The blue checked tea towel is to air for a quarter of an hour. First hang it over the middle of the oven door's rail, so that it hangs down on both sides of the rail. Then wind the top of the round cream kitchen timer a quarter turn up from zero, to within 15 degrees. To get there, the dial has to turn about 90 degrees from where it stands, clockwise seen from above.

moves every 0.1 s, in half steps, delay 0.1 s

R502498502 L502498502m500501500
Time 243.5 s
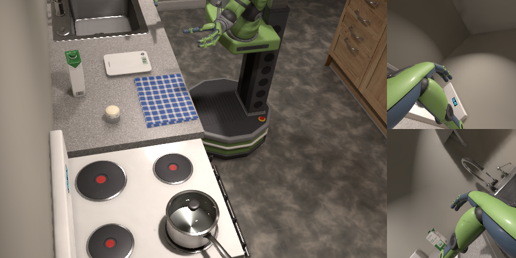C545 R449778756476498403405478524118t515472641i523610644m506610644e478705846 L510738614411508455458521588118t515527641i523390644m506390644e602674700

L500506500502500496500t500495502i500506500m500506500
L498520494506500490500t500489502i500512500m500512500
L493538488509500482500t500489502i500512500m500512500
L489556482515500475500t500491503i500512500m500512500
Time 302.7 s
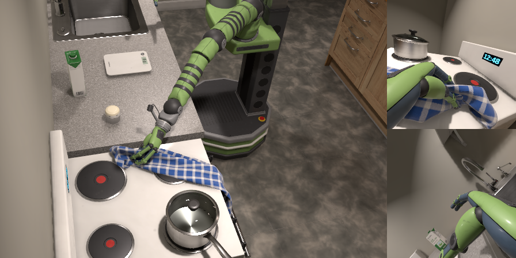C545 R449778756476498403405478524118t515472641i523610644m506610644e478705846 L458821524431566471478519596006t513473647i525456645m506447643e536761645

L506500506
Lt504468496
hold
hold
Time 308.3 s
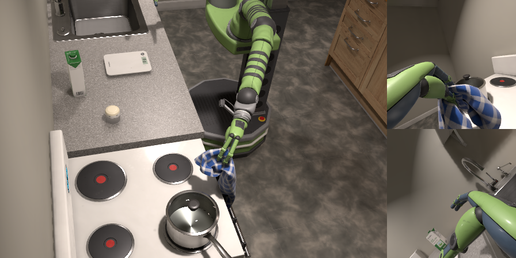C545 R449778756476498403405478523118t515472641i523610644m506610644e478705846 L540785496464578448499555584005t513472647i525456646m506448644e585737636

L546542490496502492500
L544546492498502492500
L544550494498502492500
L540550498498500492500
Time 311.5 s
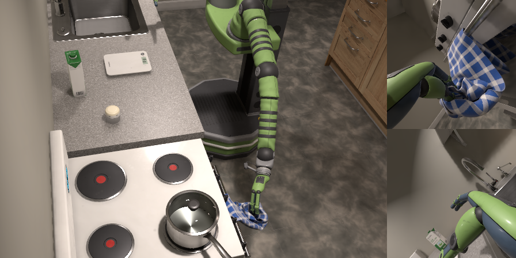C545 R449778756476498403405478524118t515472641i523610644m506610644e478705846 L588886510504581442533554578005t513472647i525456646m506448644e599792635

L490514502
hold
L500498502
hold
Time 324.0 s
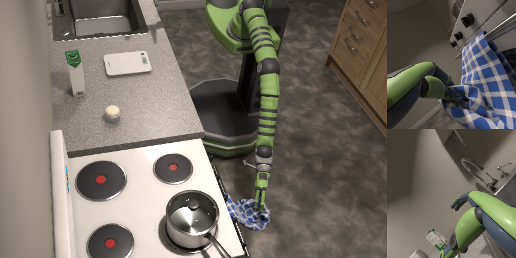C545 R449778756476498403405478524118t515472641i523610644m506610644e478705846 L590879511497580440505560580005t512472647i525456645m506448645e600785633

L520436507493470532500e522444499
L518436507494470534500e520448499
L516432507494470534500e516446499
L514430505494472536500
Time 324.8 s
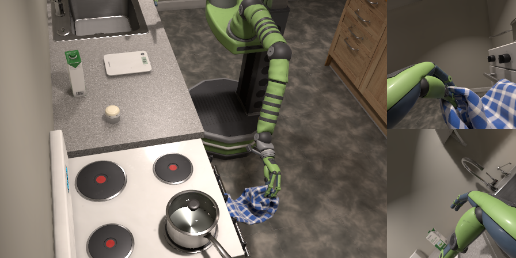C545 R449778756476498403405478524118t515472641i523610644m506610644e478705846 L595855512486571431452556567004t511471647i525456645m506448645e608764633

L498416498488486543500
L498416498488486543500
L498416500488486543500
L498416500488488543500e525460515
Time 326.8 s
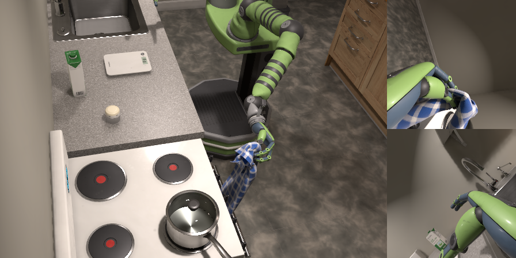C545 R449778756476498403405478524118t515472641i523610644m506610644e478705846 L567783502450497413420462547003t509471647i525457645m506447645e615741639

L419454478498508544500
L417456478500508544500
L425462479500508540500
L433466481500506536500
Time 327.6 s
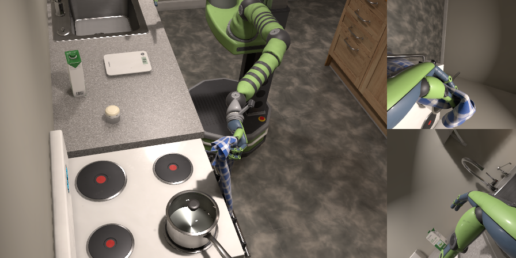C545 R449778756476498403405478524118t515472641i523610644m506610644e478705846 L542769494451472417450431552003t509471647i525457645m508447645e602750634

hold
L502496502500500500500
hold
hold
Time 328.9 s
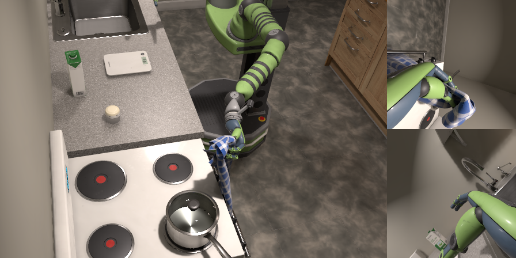C545 R449778756476498403405478524118t515472641i523610644m506610644e478705846 L541768494451471417452430553003t509471647i525457645m508447645e601750634

L500528502504500500500
L500536504506500500500
L500544504506500500500
L500548504506500500500
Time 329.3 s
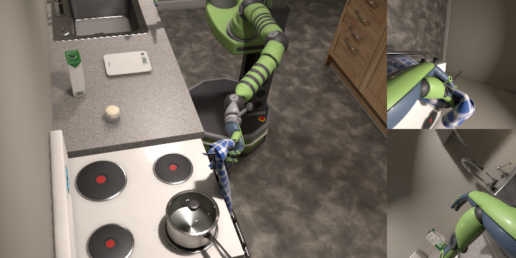C545 R449778756476498403405478524118t515472641i523610644m506610644e478705846 L541773494451473417452429551003t509471647i525458645m508447645e601752633

L500550504506500500500
L500550504506500498500
L502550502506500498500e496532496
L500550502506500498500
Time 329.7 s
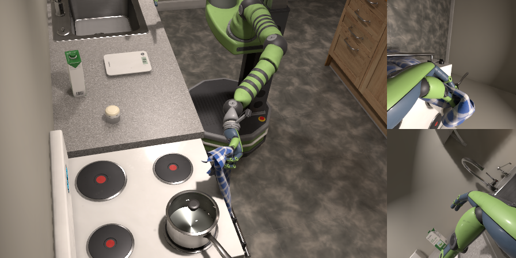C545 R449778756476498403405478524118t515472641i523610644m506610644e478705846 L540783494451477416451427548003t509471647i525458645m508447645e600756633

L500548502506500500500
L500540504506500500500m498514493
L502530504
L502520504
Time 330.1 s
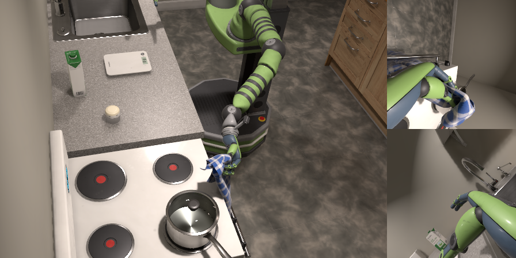C545 R449778756476498403405478524118t515472641i523610644m506610644e478705846 L540793494451481415451426545003t509470646i525458645m507447645e599761632

L502510502502500500500
hold
hold
hold
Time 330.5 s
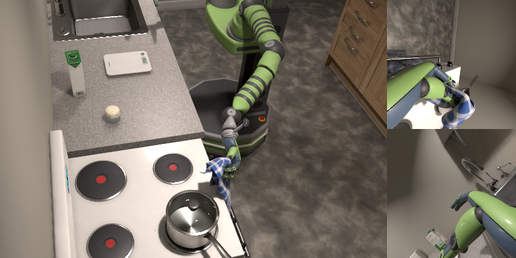C545 R449778756476498403405478524118t515472641i523610644m506610644e478705846 L540796494451482415450425544003t508470646i525458645m507447645e599762632

hold
hold
hold
hold
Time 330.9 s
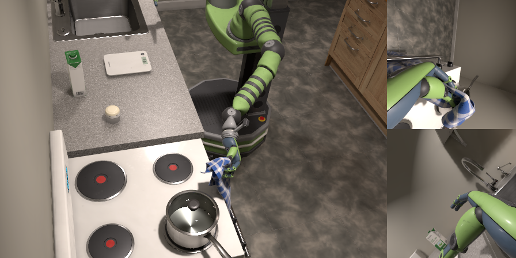C545 R449778756476498403405478524118t515472641i523610644m506610644e478705846 L540796494451482415450425544003t508470646i525458645m507447645e599762632

hold
hold
hold
hold
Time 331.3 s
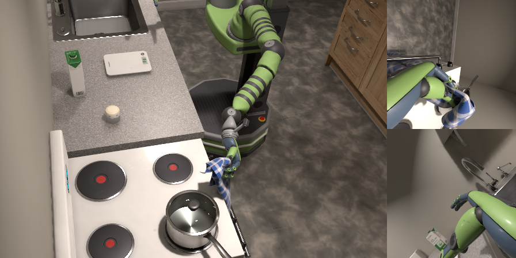C545 R449778756476498403405478524118t515472641i523610644m506610644e478705846 L540796494451482415450425544003t508470646i525458645m507447645e599762632

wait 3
L502506504
L506518506502500500500
L512532507504498500500
L520540509506498502500
L537544512506496504500
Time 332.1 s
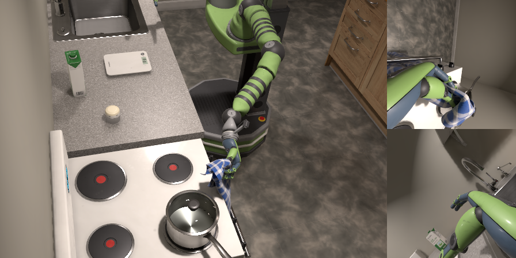C545 R449778756476498403405478524118t515472641i523610644m506610644e478705846 L541800494451484414450425543003t508470646i525458645m507447645e600764632

L553542518506492508500
L569534523506490510500i492520488
L579528527507488514500
L591526532507486516500
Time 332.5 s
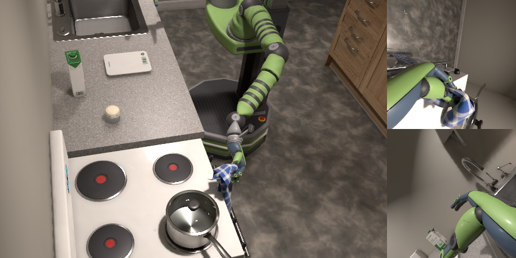C545 R449778756476498403405478523118t515472641i523610644m506610644e478705846 L551808497456485411452421537003t508470646i524457645m507447645e608765633

L602532536507484518500t508468496e577512521
L608536539507482520500
L610540539507482520500
L604548537507484520500
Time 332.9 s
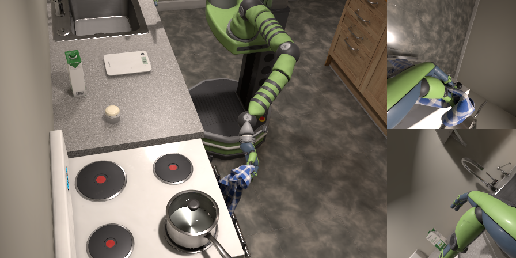C545 R449778756476498403405478523118t515472641i523610644m506610644e478705846 L568814502466485407457415530003t508470646i524457645m507447645e619767636

L598562536509484518500
L584580532511486516500
L573590529513488511500
L565598527512488509500
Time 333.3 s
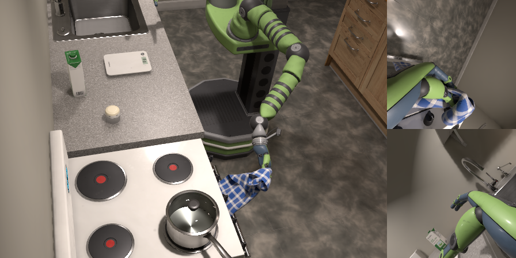C545 R449778756476498403405478524118t515472641i523610644m506610644e478705846 L586825508477487403464409521002t508470647i524457645m507447645e630771641

L561602525512488507500
L551608522514492505500
L539612518514496501500
L525614515514500497500e480562499
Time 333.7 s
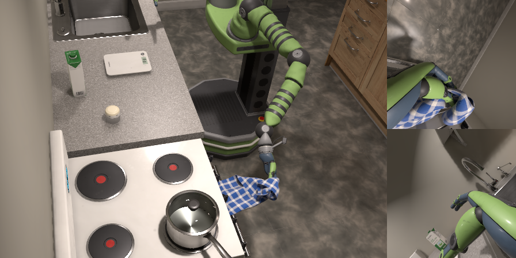C545 R449778756476498403405478523118t515472641i523610644m506610644e478705846 L597845512484494401468406511002t507469647i524457645m507447645e633780643

L511618512516502493500e466564496
L494616508516506489500
L482612505515510483500
L464596498513514477500
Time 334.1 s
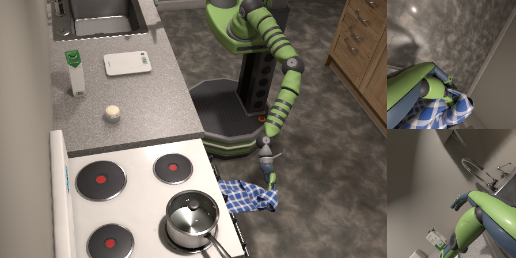C545 R449778756476498403405478524118t515472641i523610644m506610644e478705846 L600867513483504402465406503002t507469647i524457645m507447645e628791643

L448580492511520473500
L441562489507522474500
L446552490507520476500
L456538492505516482500
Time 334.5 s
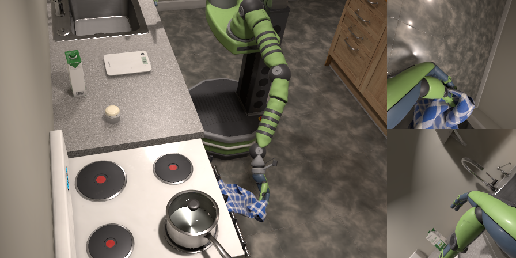C545 R449778756476498403405478524118t515472641i523610644m506610644e478705846 L590885512472514405450414502002t508469647i524457645m507447645e610801640

L466526496503512486500
L482512499502506492500
hold
hold
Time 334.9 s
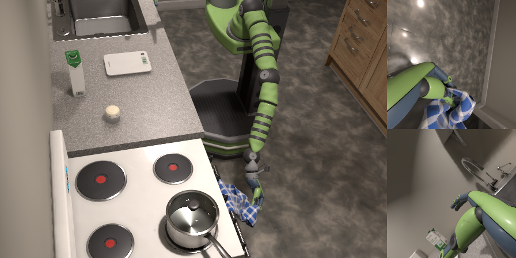C545 R449778756476498403405478524118t515472641i523610644m506610644e478705846 L584890511467518407443418504002t508469647i524457645m507447645e603804639

hold
hold
hold
hold
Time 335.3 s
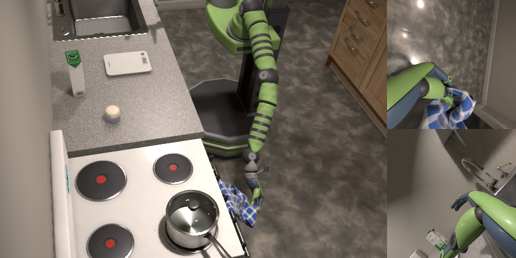C545 R449778756476498403405478524118t515472641i523610644m506610644e478705846 L584890511467519408443418504002t508469647i524457645m507447645e602805639

hold
hold
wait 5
L508480502498498500500
L514458503496496502500
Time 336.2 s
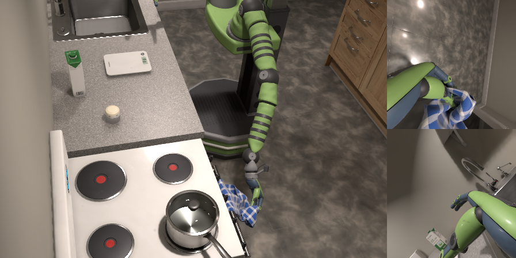C545 R449778756476498403405478524118t515472641i523610644m506610644e478705846 L584890511467519407443418504002t508469647i524457645m507447645e602805639

L522428503492494504500
L526408503490494506500
L532392503488494507500
L534384503486494509500
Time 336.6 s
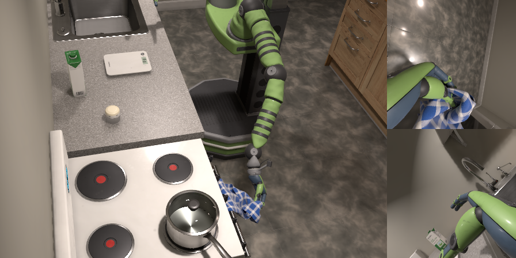C545 R449778756476498403405478523118t515472641i523610644m506610644e478705846 L587880511470515406445417505002t508469647i524457645m507447645e612796638

L528378499486494509500e566434509
L520376493484494507500
L503374486484498503500
L491376480484500501500
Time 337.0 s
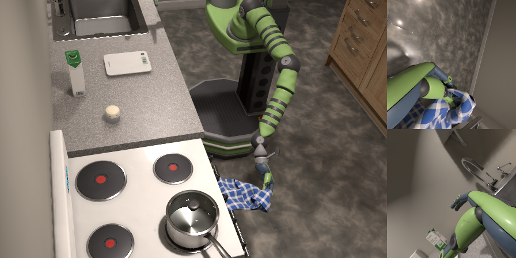C545 R449778756476498403405478524118t515472641i523610644m506610644e478705846 L592858510473506404448415509002t508469647i524457645m507447645e624783639

L483376477484504501500
L483378477484504501500t509468495
L481378475484504501500
L475378475484504499500
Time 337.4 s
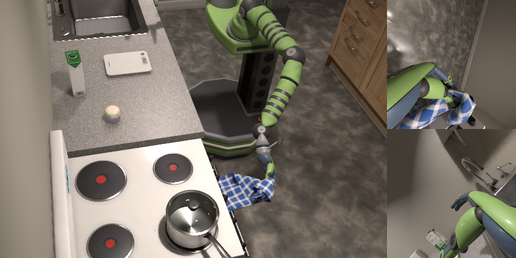C545 R449778756476498403405478524118t515472641i523610644m506610644e478705846 L590836506472496404449416518002t508470647i524457645m507447645e626772639

L461386472486504499500
L445394468486508497500
L432402463486510497500e457480484
L424406461486510497500e447486480
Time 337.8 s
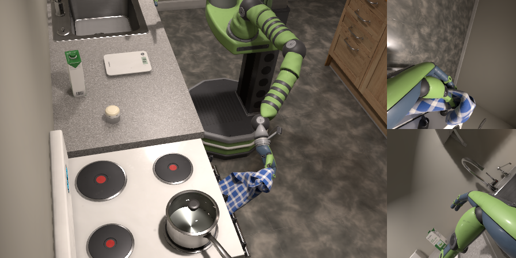C545 R449778756476498403405478524118t515472641i523610644m506610644e478705846 L583815501469488406449418527003t508470646i524457645m507447645e623763638

L422408461488510497500e443486482
L420410463488510497500
L418418466490510494500
L414432468490512494500
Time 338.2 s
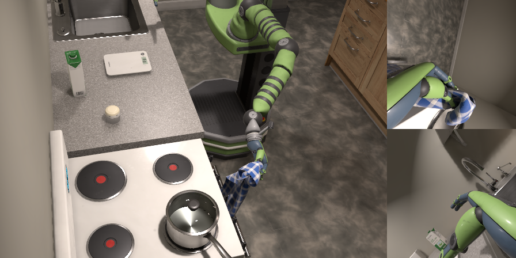C545 R449778756476498403405478524118t515472641i523610644m506610644e478705846 L568798494463481409449422537003t508470646i524457645m507447645e613760635

L409454470494512494500
L411476474496512494500
L431508485500508496500
L460534494504504498500
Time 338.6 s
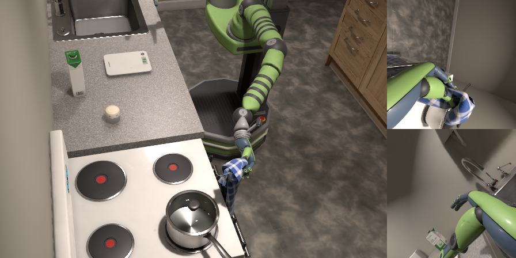C545 R449778756476498403405478524118t515472641i523610644m506610644e478705846 L552790488455479413449426544003t508470646i524457645m507447645e599761632

L484552503506502498500
L492558506506502498500
L498556506506500500500
L498550506506500500500
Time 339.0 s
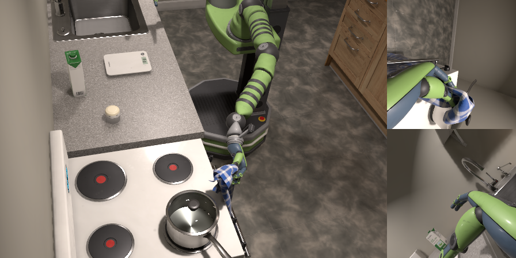C545 R449778756476498403405478524118t515472641i523610644m506610644e478705846 L546798487453482413449425543003t508470646i524457645m507447645e593766631

L498538506
L500524506504500500500
L500512504
hold
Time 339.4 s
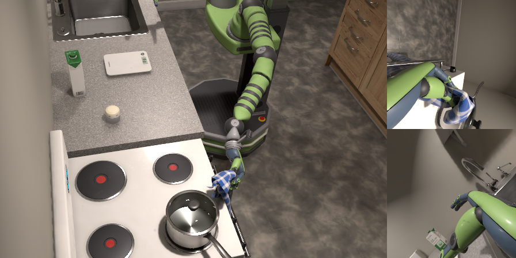C545 R449778756476498403405478524118t515472641i523610644m506610644e478705846 L545806487453485413449424541003t508470646i524457645m507447645e592770631

hold
L502498504
hold
hold
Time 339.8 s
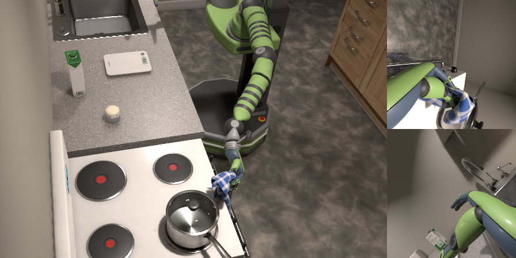C545 R449778756476498403405478524118t515472641i523610644m506610644e478705846 L545807487453486413449424540003t508470646i524457645m507447645e591770631

hold
hold
hold
L506504504
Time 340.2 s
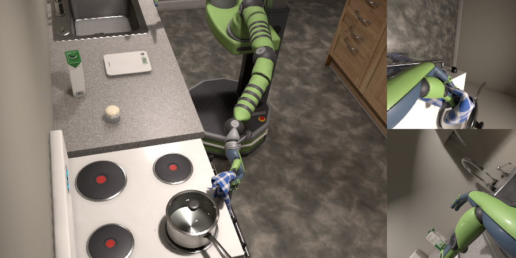C545 R449778756476498403405478524118t515472641i523610644m506610644e478705846 L545807487453486413449424540003t508470646i524457645m507447645e591770631

L512512505502498502500
L520524509504496506500
L529532511504496508500
L539542514506494510500
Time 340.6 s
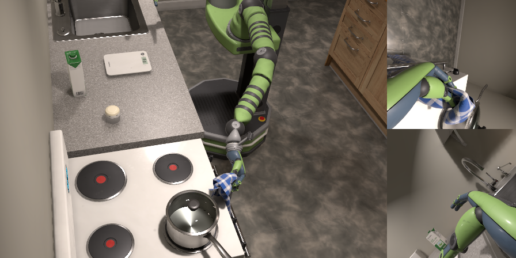C545 R449778756476498403405478524118t515472641i523610644m506610644e478705846 L548812488455487412450422537003t508470646i524457645m507447645e593772631

L547548516507492512500
L555550520509490514500
L561550521509490516500e546524508
L563552521509490514500
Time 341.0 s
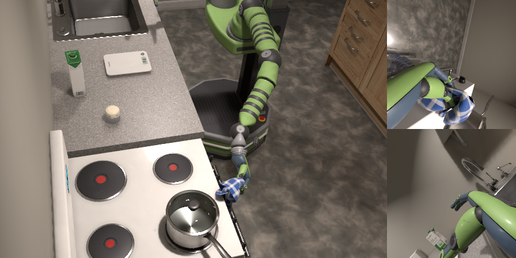C545 R449778756476498403405478524118t515472641i523610644m506610644e478705846 L556820490460488409454417531003t508470646i524457645m507447645e598774632

L563558521509490512500
L561564521508490510500
L561568521508492506500
L557574520510492504500m499515493
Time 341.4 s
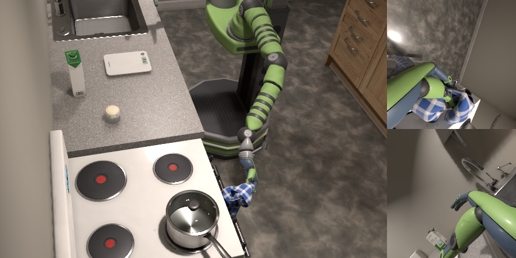C545 R449778756476498403405478524118t515472641i523610644m506610644e478705846 L569833494468491406459412523002t508470646i524457645m507447645e607780634

L551574518510494500500
L541576516510498494500
L533576517510500490500m498516492
L523570515509502488500
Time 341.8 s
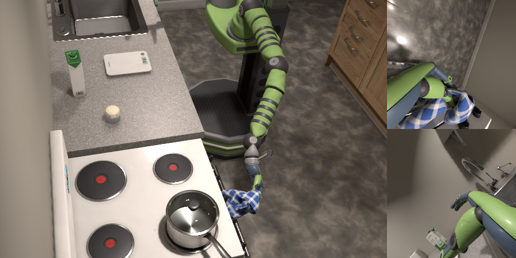C545 R449778756476498403405478524118t515472641i523610644m506610644e478705846 L577846496469496405457412518002t508470646i524457645m507447646e608784635

L517562513507502488500t509467496
L512546509506502490500
L508534508504500492500
L508516506
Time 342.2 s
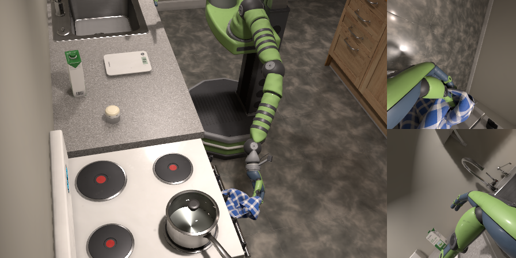C545 R449778756476498403405478524118t515472641i523610644m506610644e478705846 L579858498468503405450414514002t508469646i524457645m506447646e605791635

L504504504502500498500
hold
hold
hold
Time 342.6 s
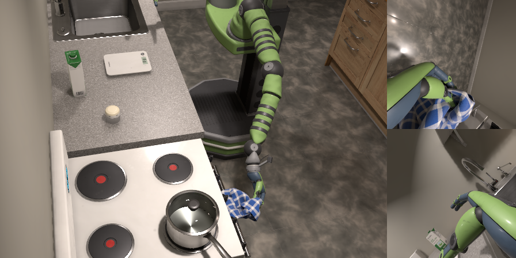C545 R449778756476498403405478524118t515472641i523610644m506610644e478705846 L580859498468504405449415513002t508469646i524457645m506447646e604791635

hold
hold
hold
hold
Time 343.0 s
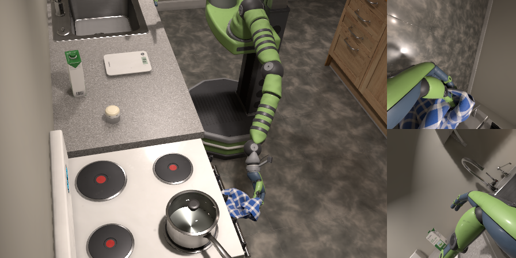C545 R449778756476498403405478524118t515472641i523610644m506610644e478705846 L580859498468504405449415513002t508469646i524457645m506447646e604791635

hold
hold
hold
hold
hold
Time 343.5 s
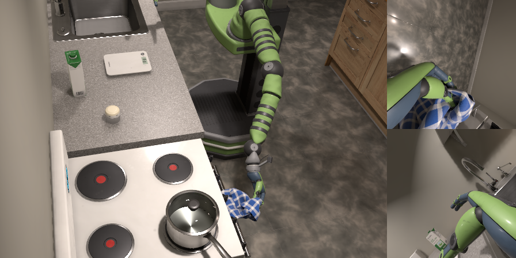C545 R449778756476498403405478524118t515472641i523610644m506610644e478705846 L580859498468504405449415513002t508469646i524457645m506447646e604791635

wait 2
L510500504
L520504503500498500500
L534508504500496500500
L542510504500494500500
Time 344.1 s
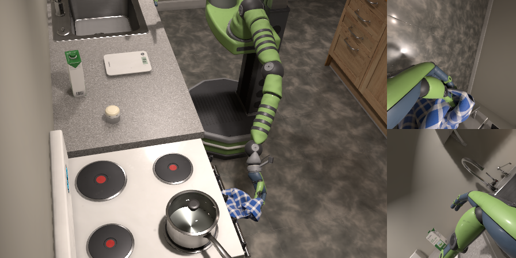C545 R449778756476498403405478524118t515472641i523610644m506610644e478705846 L582860498469504405449415513002t508469646i524457645m506447646e605791635

L552512506502494500500
L554514506502494500500
L552520510502496496500
L541528512504498492500
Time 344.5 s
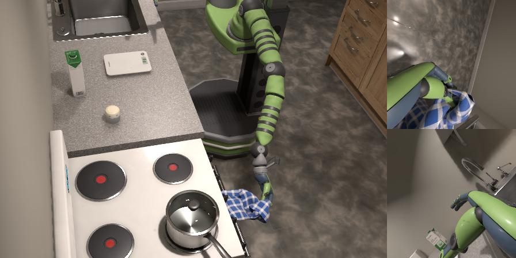C545 R449778756476498403405478524118t515472641i523610644m506610644e478705846 L591863498472505404449415510002t508469646i524457645m506447646e607793636

L523536517505504484500
L503542522507508480500
L491542522507510478500
L489538521507510480500
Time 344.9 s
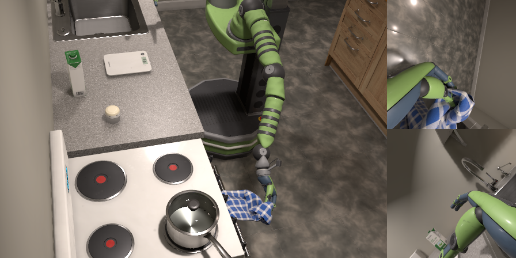C545 R449778756476498403405478524118t515472641i523610644m506610644e478705846 L594870501471511405441420509002t508469646i524457645m506447646e607796637

L491528516505510484500
L497518512503506488500
L498508508
hold
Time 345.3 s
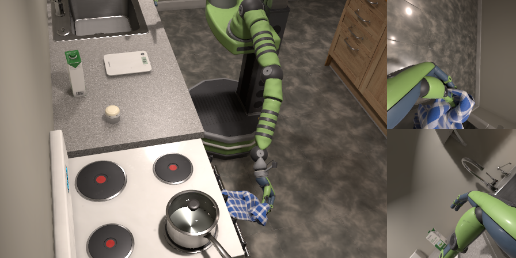C545 R449778756476498403405478524118t515472641i523610644m506610644e478705846 L592876504467517407433426510002t508469646i524457645m506447646e605798637

hold
hold
hold
hold
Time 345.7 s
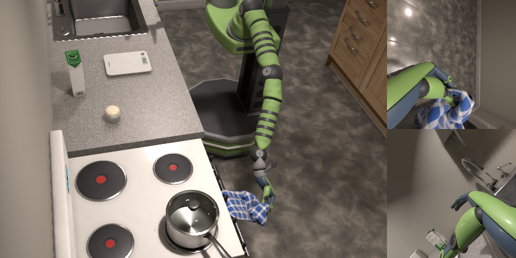C545 R449778756476498403405478524118t515472641i523610644m506610644e478705846 L592877504467518407433426510002t508469646i524457645m506447646e605798637

hold
hold
hold
hold
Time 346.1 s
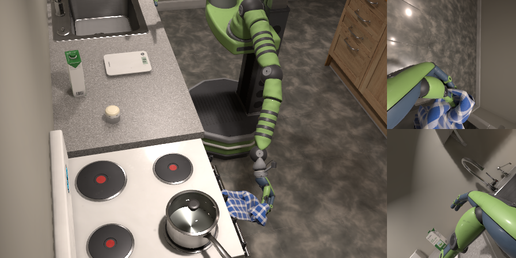C545 R449778756476498403405478524118t515472641i523610644m506610644e478705846 L592877504467518407433426510002t508469646i524457645m506447646e605798637

hold
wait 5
L498498504t509469496i493519489m499514493
L496498506500502498500t507491502i499500497m500497498
L496498506501508488500t507527503i502466503m500471501
